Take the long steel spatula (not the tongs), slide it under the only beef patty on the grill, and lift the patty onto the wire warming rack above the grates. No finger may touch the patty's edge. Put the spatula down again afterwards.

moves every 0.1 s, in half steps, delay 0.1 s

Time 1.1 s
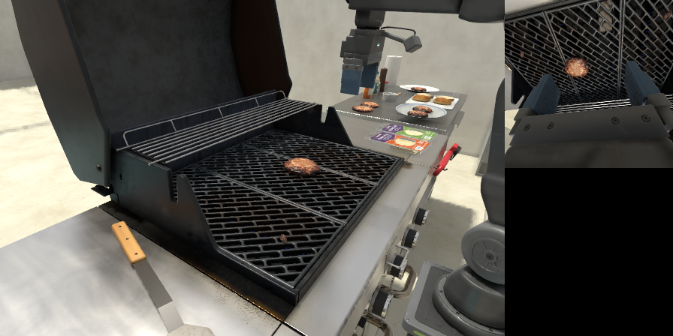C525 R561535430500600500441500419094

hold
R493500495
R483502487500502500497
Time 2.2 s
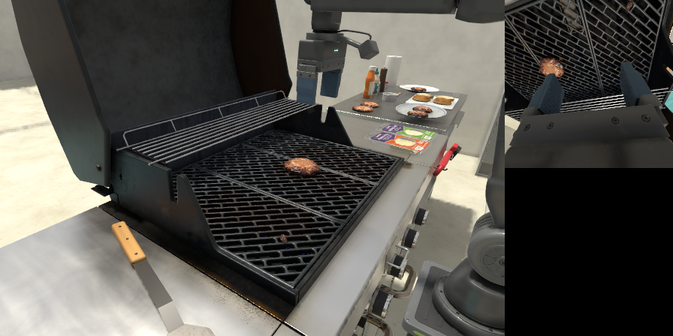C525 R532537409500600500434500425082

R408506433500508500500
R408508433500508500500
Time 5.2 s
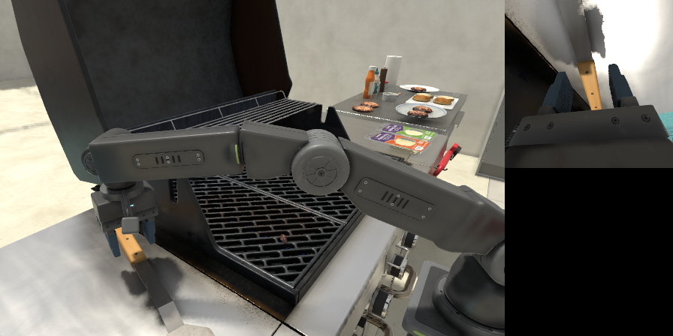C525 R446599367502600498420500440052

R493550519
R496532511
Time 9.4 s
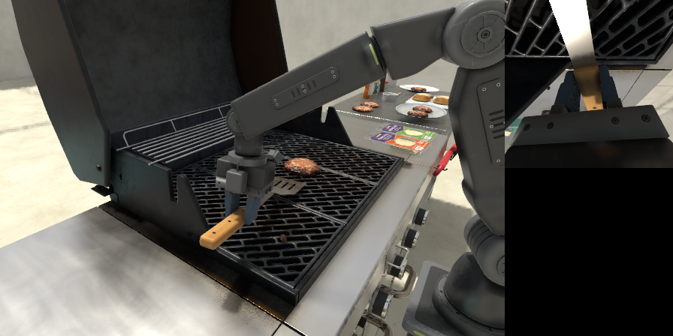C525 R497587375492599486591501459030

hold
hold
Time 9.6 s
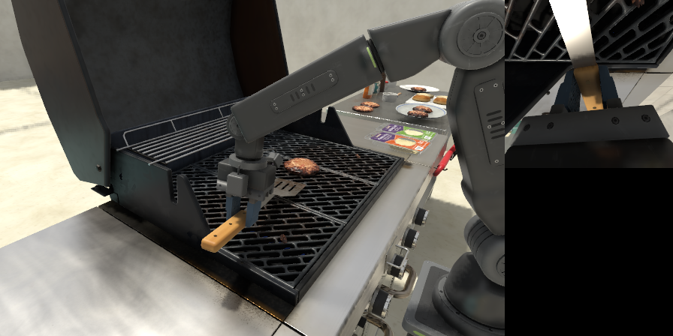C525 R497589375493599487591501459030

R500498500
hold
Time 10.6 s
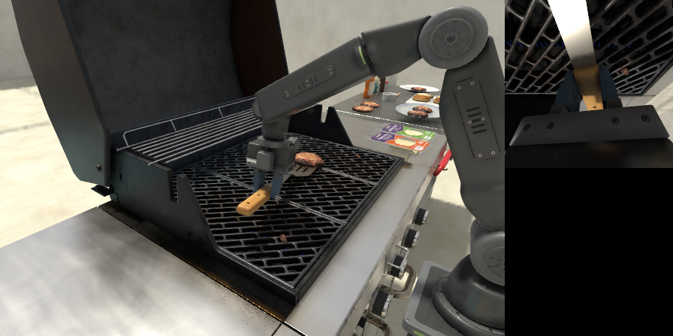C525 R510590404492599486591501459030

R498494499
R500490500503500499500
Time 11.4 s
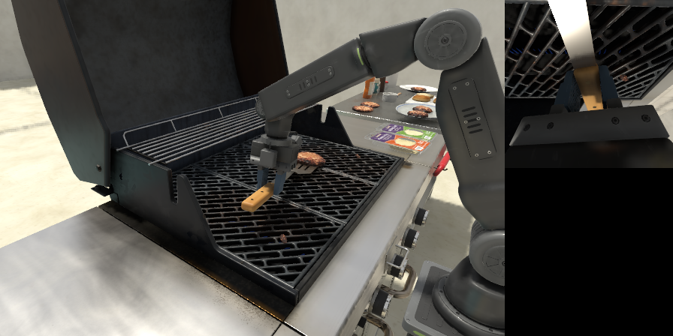C525 R512591409492599486591501459030

R539500594
R575498669
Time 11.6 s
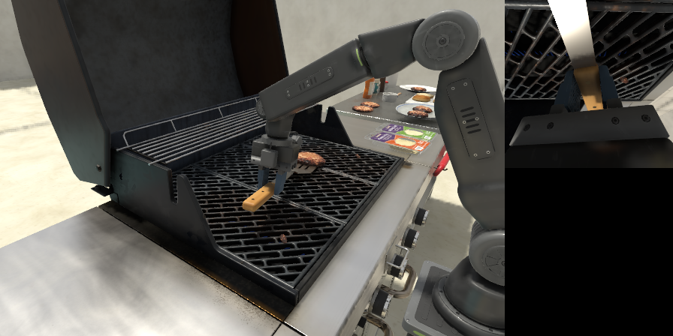C525 R513591412492599486591501459030

R580492669
R559488623
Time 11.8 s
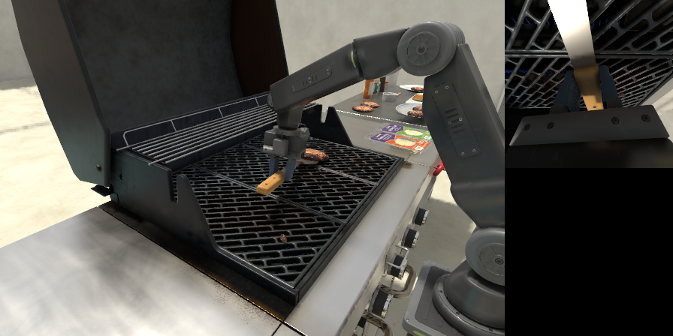C525 R522590431492599486591501459030

R533484572
R519484541
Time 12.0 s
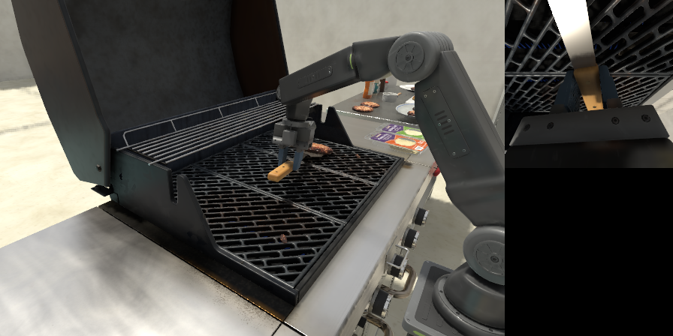C525 R527589442492599485591501459030

R508488518
hold
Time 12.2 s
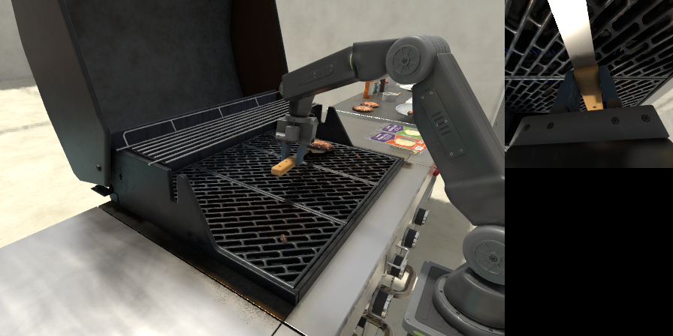C525 R529588446492599485591501459030

hold
R498500499508500497500
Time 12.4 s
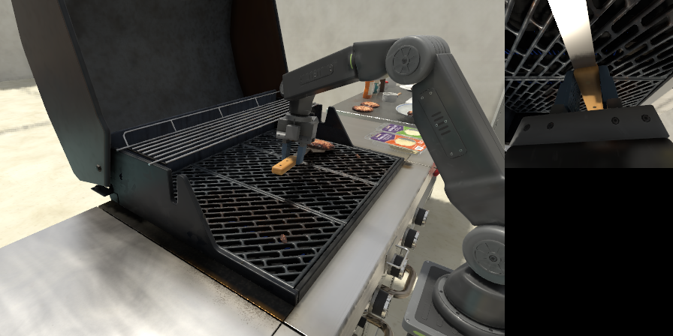C525 R529588446492599485591501459030

R497504497511500493500
R498510493518498492500
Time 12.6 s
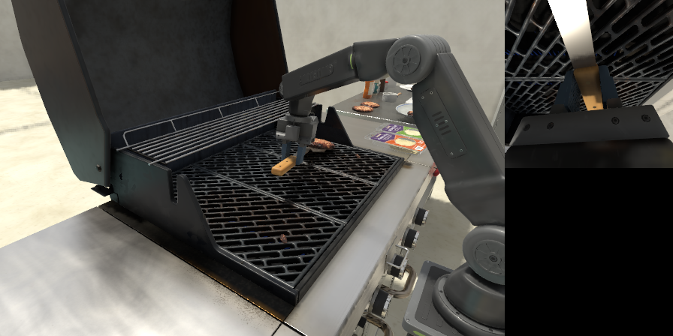C525 R529588445493599488591501459030

R502510488521498489500
R516482470519494488500
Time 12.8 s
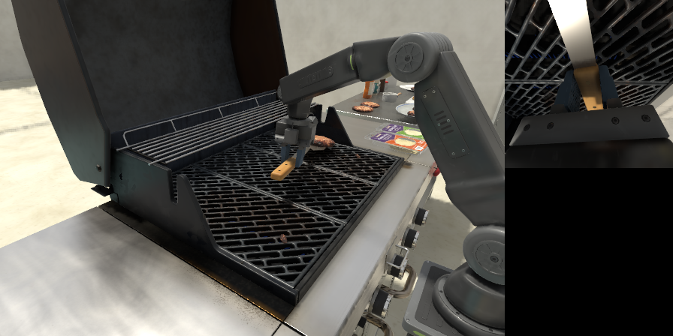C525 R529590444496600493591501459030

R529448451515490493500
R540426440510488495500
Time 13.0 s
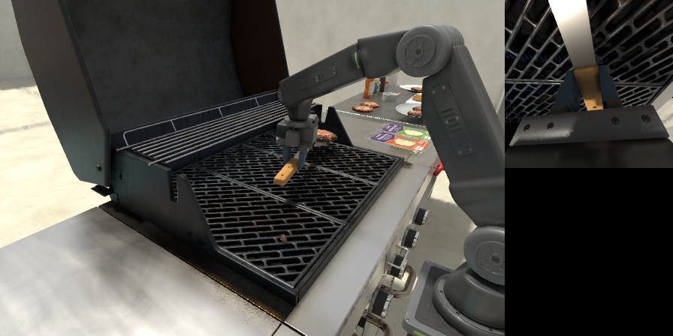C525 R532585439500600501593500463030

R542420435506488496500
R537416435505486498500
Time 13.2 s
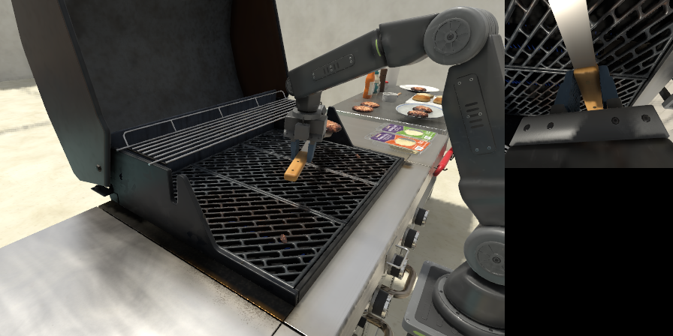C525 R536577432501600503594500467030

R525414439503482499500
R500422455502478501500
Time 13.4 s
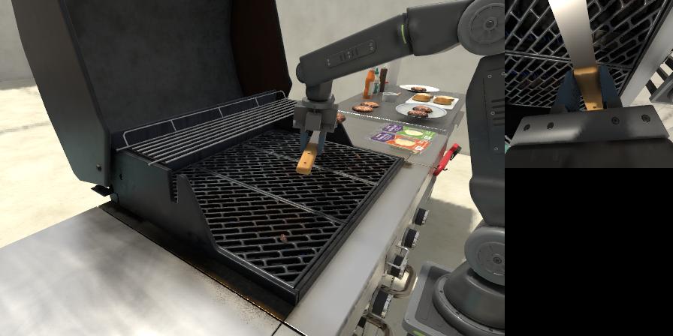C525 R539570427500600504596501471030

R476436474500478500500
R456456492497480501500
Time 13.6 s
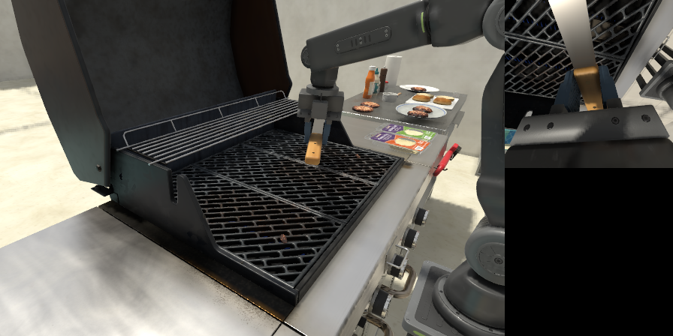C525 R538562423500600503598501479030

R444474507497480501500
R439482515499482504500
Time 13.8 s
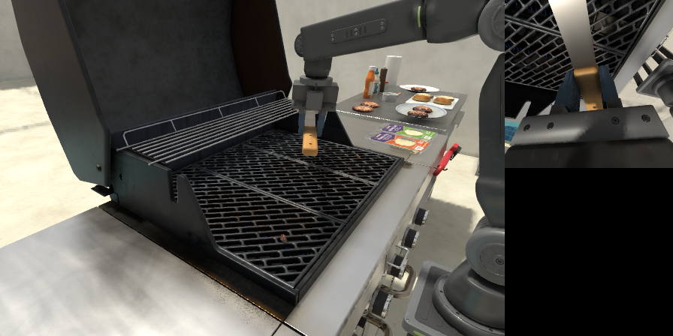C525 R533558422499600501599501486030

R438482517499482504500
R437482519499484504500
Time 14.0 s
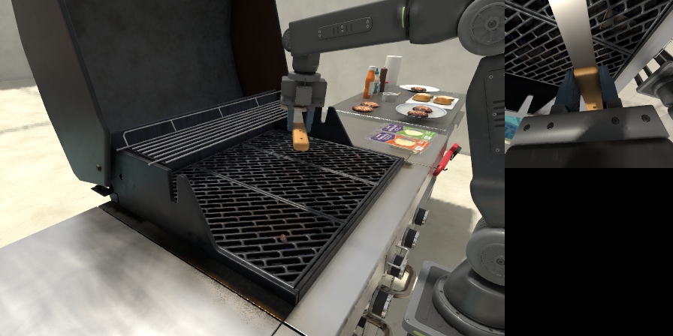C525 R526557424498600499600502493030

R438482522497484503500
R447478521493486508500
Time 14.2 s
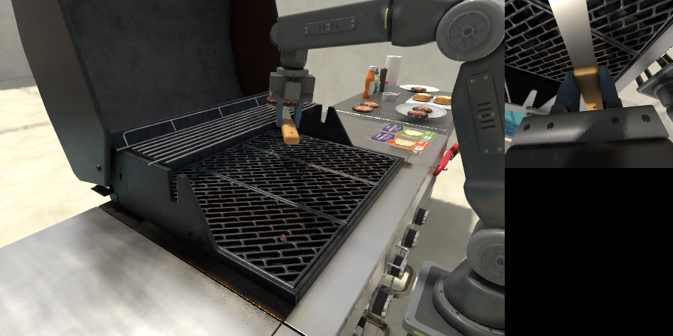C525 R518555426497600496600503501030

R459474519489490513500
R477474517487496517500
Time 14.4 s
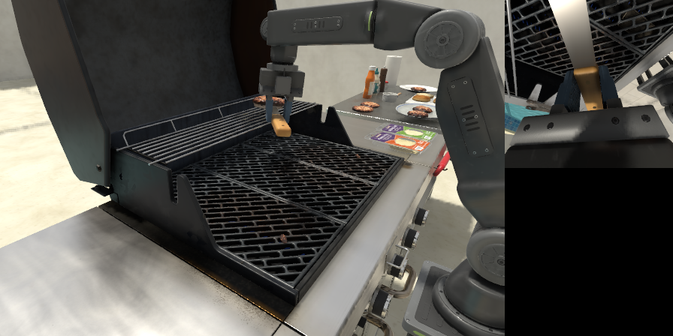C525 R514553428494599492600506504030

R491480512485500518500
R500484506489502513500
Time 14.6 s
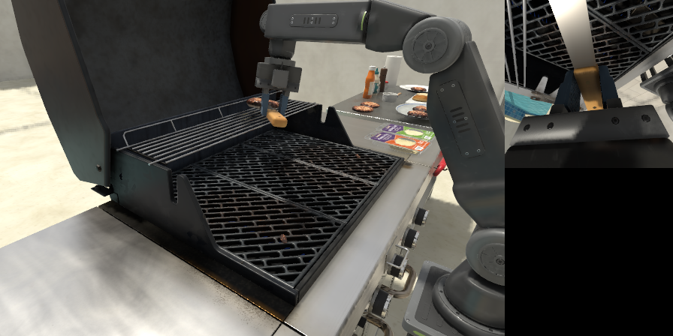C525 R512551429488598485599513505030

R499490504495502509500
hold
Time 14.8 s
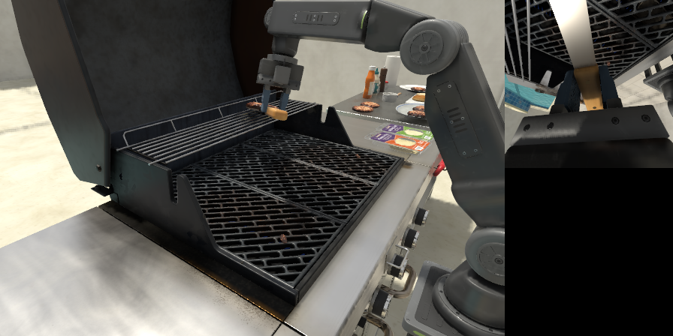C525 R512549430484597481598517503030

hold
hold
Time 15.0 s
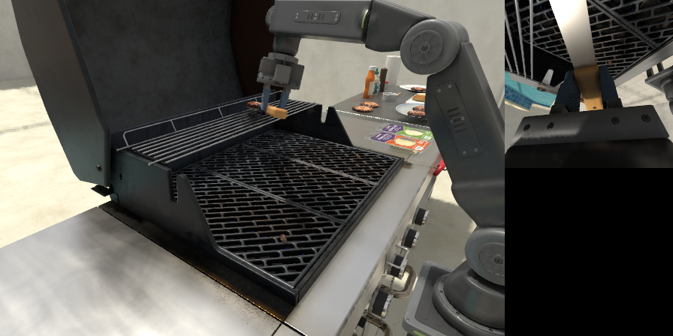C525 R512549430483596480598518503030

R501488503499502504500
R500478504495502509500
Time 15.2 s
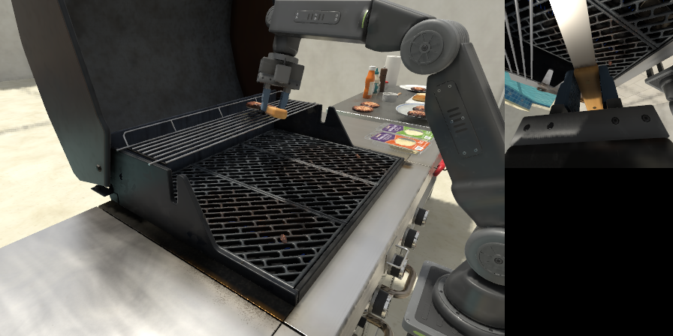C525 R512549430482596480598519503030

R501460509488504515500
R500444513482506519500
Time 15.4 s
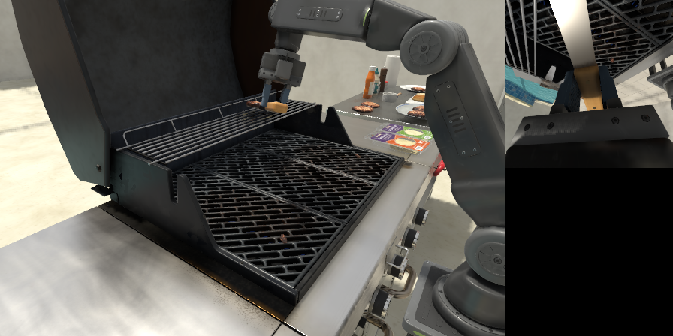C525 R512545431477594475597524500030

R499434519478508524500
R496432518477510526500
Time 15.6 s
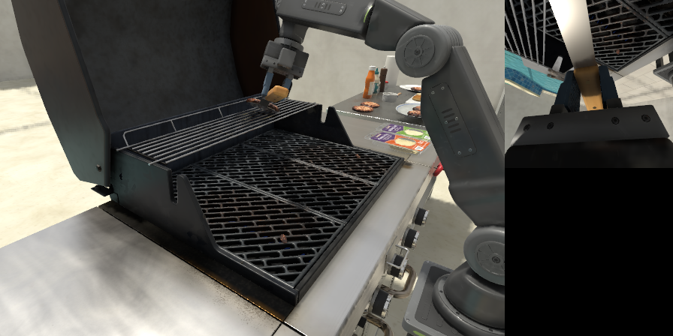C525 R512538433468589468595532495030

R485442505481508523500
R468456488485506516500
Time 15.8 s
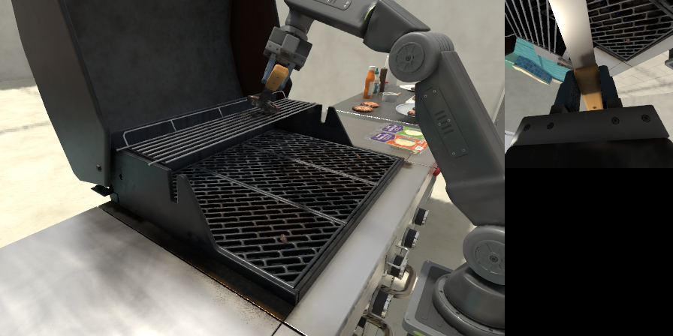C525 R511533434461585463592538490030

R447476465493504508500
R433492445499502504500
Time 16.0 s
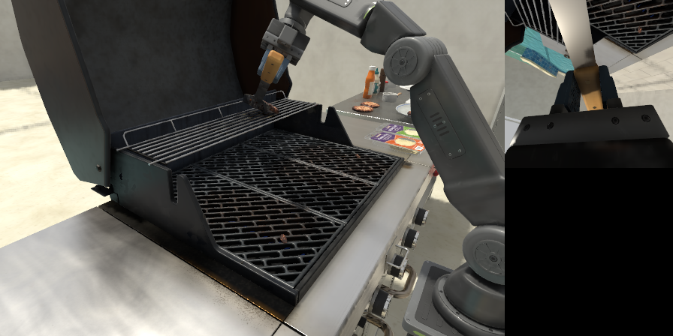C525 R507529432457581460590542487030

R428498435
R431500433503500499500
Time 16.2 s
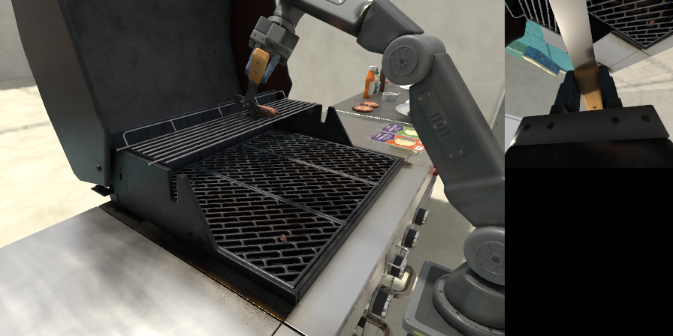C525 R500529425456580460590542486030

R443502436507496492500
R459502440513494488500
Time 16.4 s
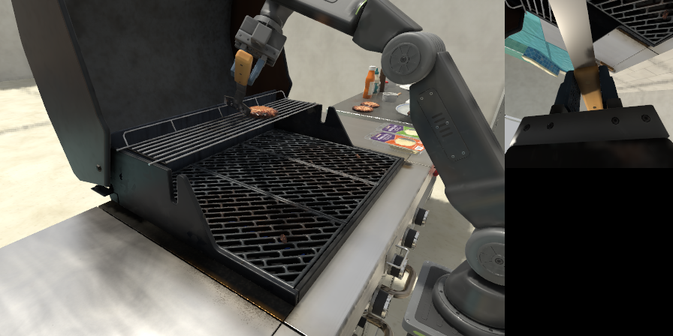C525 R493529418457581460590541487030

R476500455513494488500
R487500472507496492500
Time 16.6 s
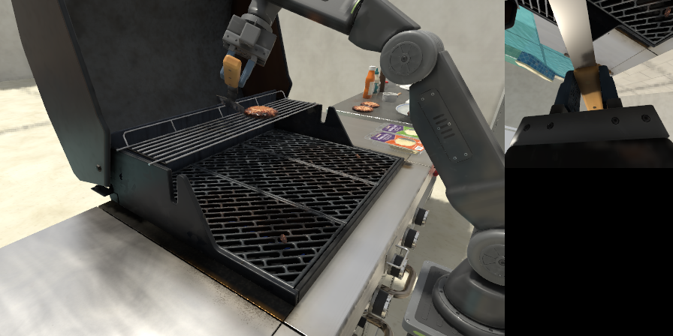C525 R489529411463586465593536492030

hold
R499500497
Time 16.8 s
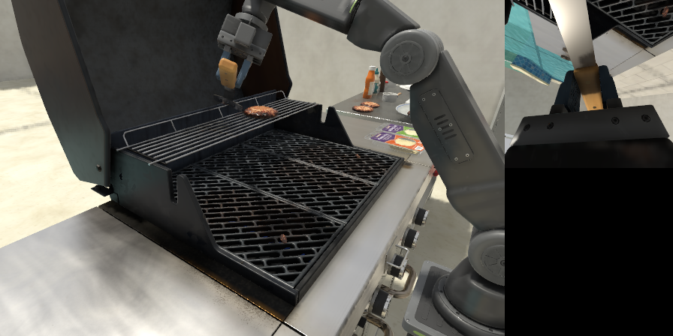C525 R488529409465587465593535493030

hold
hold
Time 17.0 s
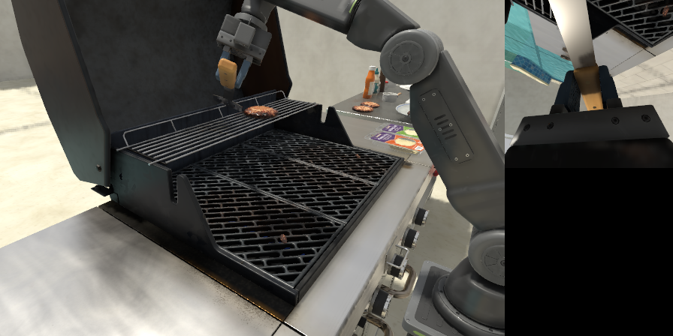C525 R488529409465587465593535493030

hold
R500500496501506498500
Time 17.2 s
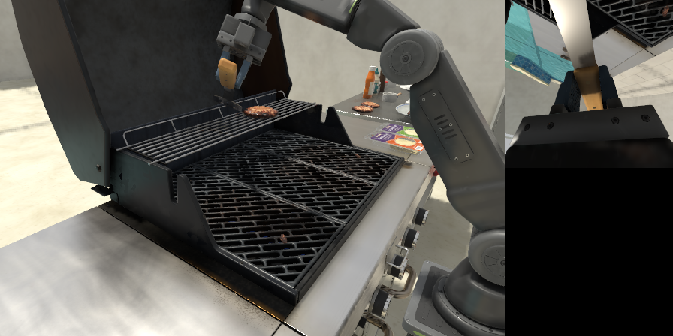C525 R488529409465587465593535493030

R497502486501514496500
R493506474504524495500
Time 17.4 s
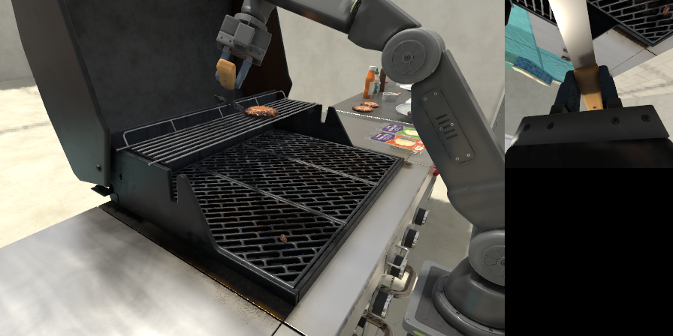C525 R488529409465587467593534490030

R492508465507536494500
R490510458508544490500
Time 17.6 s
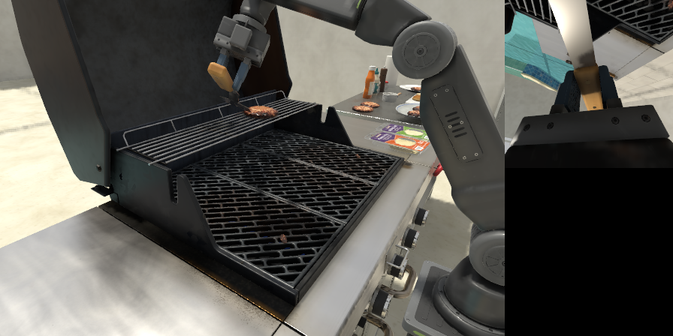C525 R487530406463589472593533481030

R488510453507548488500
R489510451507550488500
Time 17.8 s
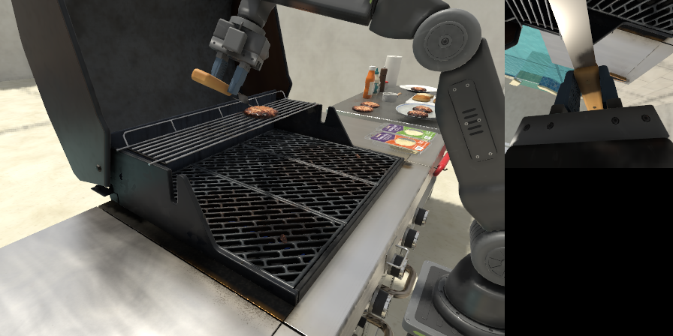C525 R485532400463591483588529462030

R489510451504550489500
R491512450502550488500
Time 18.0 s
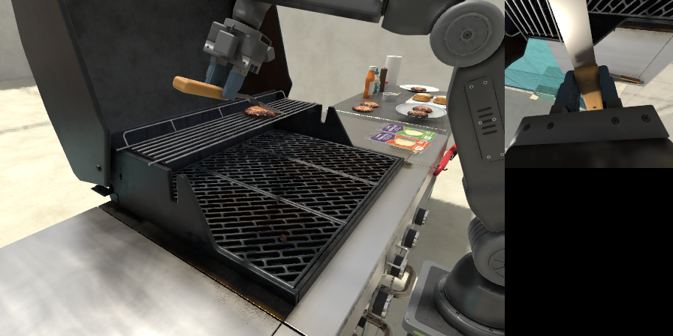C525 R484533396464593490583527450030

R491512450500550487500
R490512452500550487500
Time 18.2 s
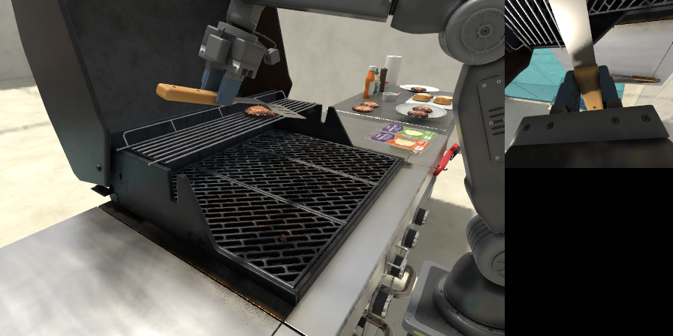C525 R483534390467595497573523436030

R488514453499550487500
R485518454497550486500
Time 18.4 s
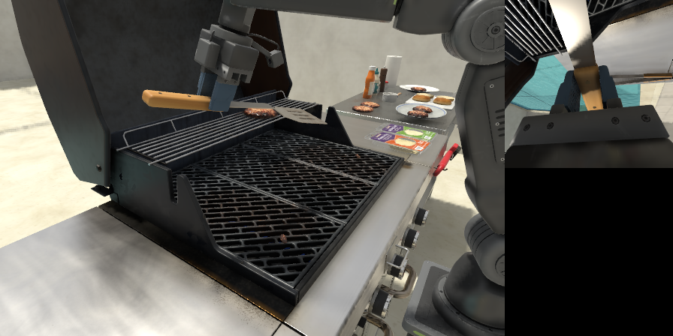C525 R482536384474596504558519421030

R480524456496550488500
R475532459495552490500
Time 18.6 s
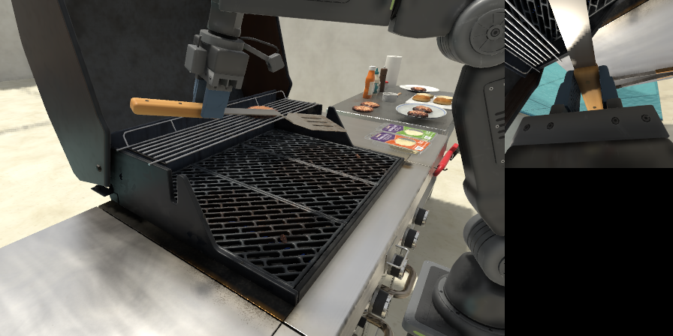C525 R481538380478597507547516413030

R469538463493552491500
R465546468493550491500
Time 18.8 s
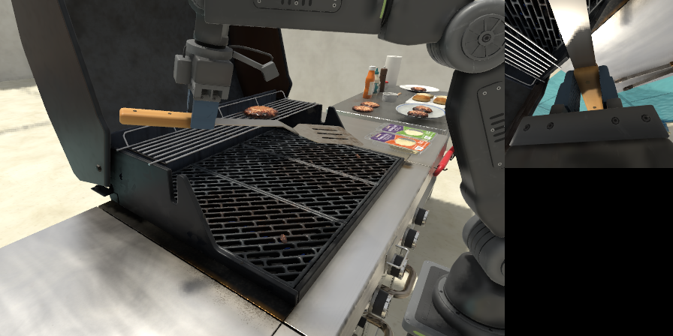C525 R478542376483598509530513405030

R459552472493550491500
R452560475494552493500
